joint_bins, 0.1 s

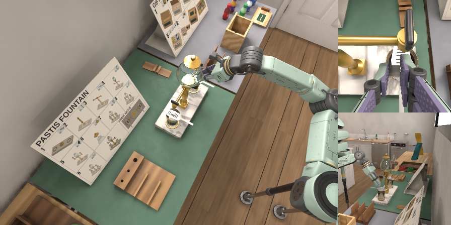R joints 97 91 -69 106 -94 77 19, 690 -356 161, 57 -8 -82, -15 -99 -1, 15. Torso joints 618. Base. Camera 668 232 961, 11 -42 -90, -94 -34 4

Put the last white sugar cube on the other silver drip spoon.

128 128 128 126 128 128 127 0 128 128 128 128
